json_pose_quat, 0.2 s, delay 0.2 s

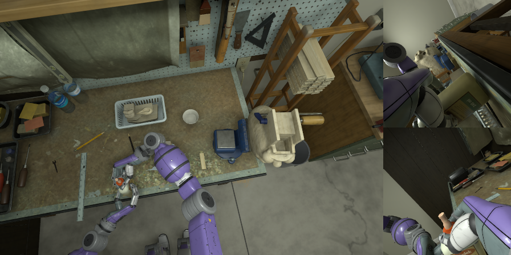R 386 76 149, -87 31 -37, 35 93 -5, 0, tips 20 40 122, 18 56 123, 7 46 61, -10 43 53. L 387 69 82, 99 -12 -4, 12 99 0, 29, tips 15 -22 124, 21 -66 126, 5 -66 126, -12 -66 122. Camera 273 -194 983, 34 -5 -94, -17 -98 -1
{"right": {"position": [0.386, 0.076, 0.149], "rotation": [0.554, -0.162, -0.813, -0.081], "gripper": 0.000, "thumb": [0.020, 0.040, 0.122], "index": [0.018, 0.056, 0.123], "middle": [0.007, 0.046, 0.061], "ring": [-0.010, 0.043, 0.053]}, "left": {"position": [0.387, 0.069, 0.082], "rotation": [0.692, 0.043, 0.720, -0.042], "gripper": 0.029, "thumb": [0.015, -0.022, 0.124], "index": [0.021, -0.066, 0.126], "middle": [0.005, -0.066, 0.126], "ring": [-0.012, -0.066, 0.122]}}

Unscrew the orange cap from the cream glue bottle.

{"right": {"position": [0.382, 0.073, 0.146], "rotation": [0.521, -0.096, -0.847, -0.029], "thumb": [0.019, 0.079, 0.096], "index": [0.026, 0.013, 0.092], "middle": [0.007, 0.045, 0.063], "ring": [-0.010, 0.044, 0.056]}, "left": {"position": [0.387, 0.067, 0.080], "rotation": [0.692, 0.051, 0.719, -0.050], "gripper": 0.014, "thumb": [0.022, -0.075, 0.097], "index": [0.020, -0.035, 0.112], "middle": [0.005, -0.047, 0.117], "ring": [-0.012, -0.054, 0.118]}}
